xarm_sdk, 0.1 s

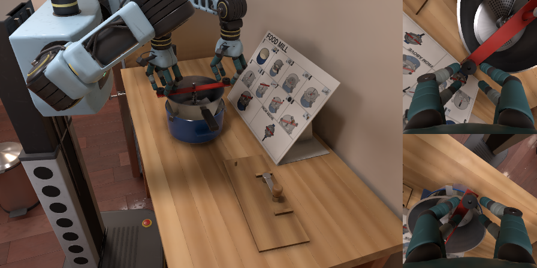R 282 42 181, 0 0 -100, -69 73 0, 34, tips 19 -25 131, 19 25 132, -19 24 131, -19 -23 131. L 492 91 183, 0 0 -100, -85 52 0, 33, tips 19 25 131, 19 -24 131, -19 -23 131, -19 24 131. Base. Camera 319 -849 680, 7 79 -61, 100 -9 0
right.set_servo_cartesian([282.4, 41.8, 181.5, -180.0, 0.1, -136.7])
right.set_gripper_position(257)
right.move_thumb(18.8, -24.9, 131.2)
right.move_index(18.6, 25.1, 131.6)
right.move_middle(-18.6, 23.7, 130.9)
right.move_ring(-18.6, -23.1, 130.8)
left.set_servo_cartesian([491.8, 90.6, 182.5, 179.9, 0.1, -121.4])
left.set_gripper_position(250)
left.move_thumb(18.9, 24.6, 131.0)
left.move_index(18.6, -24.4, 131.2)
left.move_middle(-18.6, -23.4, 130.7)
left.move_ring(-18.6, 23.7, 130.8)
base.move(0.0, 0.0, 0.0)

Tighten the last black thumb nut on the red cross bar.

right.set_servo_cartesian([272.4, 48.0, 181.8, -180.0, 0.1, -101.6])
right.set_gripper_position(250)
right.move_thumb(18.8, -25.1, 131.2)
right.move_index(18.6, 24.3, 131.6)
right.move_middle(-18.6, 24.5, 131.0)
right.move_ring(-18.6, -24.5, 130.8)
left.set_servo_cartesian([480.9, 93.2, 181.8, 179.9, 0.1, -85.4])
left.set_gripper_position(251)
left.move_thumb(18.9, 24.8, 130.9)
left.move_index(18.6, -24.3, 130.9)
left.move_middle(-18.6, -23.9, 130.9)
base.move(-0.1, 0.0, 0.0)
